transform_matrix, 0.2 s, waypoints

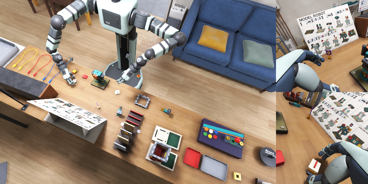R 547 -161 29, -11 36 -93, 82 56 12, 49, tips 12 8 104, 20 70 105, 5 70 105, -8 34 55. L 452 222 200, 0 -57 -82, -100 -1 1, 64, tips 12 -1 105, 20 -78 105, 5 -78 106, -8 -34 55. Base. Camera 964 521 1154, -43 -13 -89, -40 91 6
right matrix: -0.563 0.819 -0.107 0.547 0.746 0.560 0.359 -0.161 0.354 0.122 -0.927 0.029; gripper: 0.049; thumb: 0.012 0.008 0.104; index: 0.020 0.070 0.105; middle: 0.005 0.070 0.105; ring: -0.008 0.034 0.055
left matrix: 0.009 -1.000 -0.003 0.452 -0.819 -0.005 -0.574 0.222 0.574 0.008 -0.819 0.200; gripper: 0.064; thumb: 0.012 -0.001 0.105; index: 0.020 -0.078 0.105; middle: 0.005 -0.078 0.106; ring: -0.008 -0.034 0.055
base: 0.000 0.000 0.000

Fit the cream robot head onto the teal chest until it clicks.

right matrix: -0.563 0.819 -0.107 0.545 0.746 0.560 0.360 -0.159 0.354 0.123 -0.927 0.021; gripper: 0.050; middle: 0.005 0.071 0.105
left matrix: 0.009 -1.000 -0.003 0.451 -0.819 -0.005 -0.574 0.222 0.574 0.008 -0.819 0.200
